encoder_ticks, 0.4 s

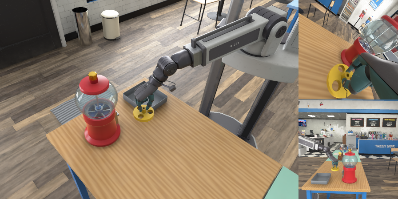R joints 37 77 25 1 -40 -1, 539 -350 116, 0 0 -100, 81 -59 0, 0, tips 15 32 122, 16 63 122, 7 32 72, -8 28 66, -17 31 57. Torso joints 692. Base. Camera 1153 -5 835, -65 -34 -68, -49 87 3
2471,2921,25,2057,1594,2034,0,15,32,122,16,63,122,7,32,72,-8,28,66,-17,31,57,692,0,0,2048

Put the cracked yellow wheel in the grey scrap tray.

2627,2918,15,2331,1523,1566,0,16,44,118,18,52,119,7,33,70,-8,29,63,-16,31,57,692,0,0,2048
